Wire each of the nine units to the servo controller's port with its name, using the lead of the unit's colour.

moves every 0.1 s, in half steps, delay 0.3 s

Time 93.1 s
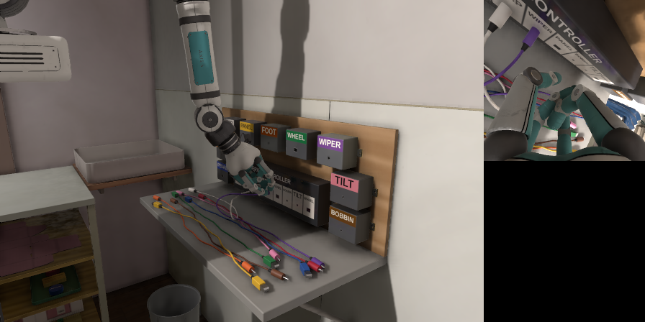C514 R516575474559580510521497402019t500480647i480506599m509513647r491512647l509503630e461425459

R517498412497538497500
R518500413494538497500
R518506413494536497500
R518512413496536496500
R518520419497536497500
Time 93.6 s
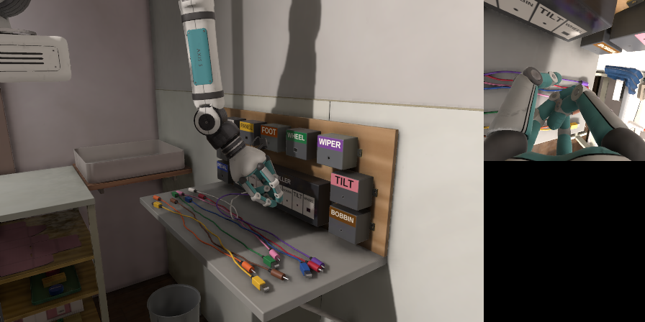C514 R521575450561578487487494401019t500480647i480506599m509513647r491512647l509503630e464426451

R515528424497534497500
R513536437497530497500
R509542454497528497500
R506544471497520497500
R501540483499512499500
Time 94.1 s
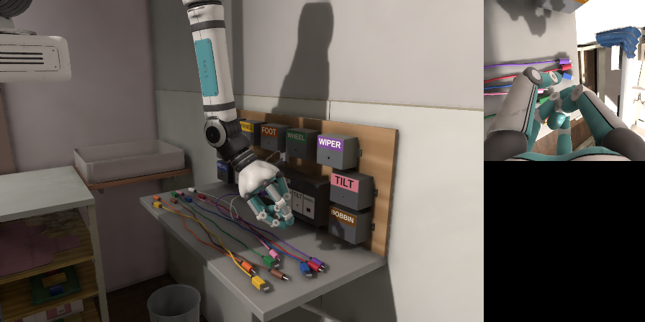C514 R525580430556576468459492409019t500480647i480506599m509513647r491512647l509503630e468432445

R499530490499506499500
R499520496
R499512499500500500500
hold
hold
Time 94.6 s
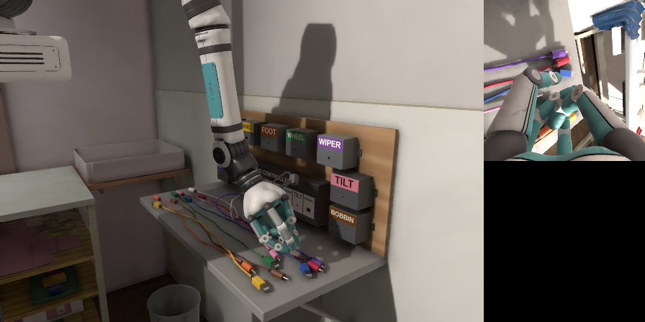C514 R526591423552575459447491416019t500480647i480506599m509513647r491512647l509503630e471445443

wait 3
R499498501
hold
hold
R501498499
R513498494507504502500
R528500486513510505500
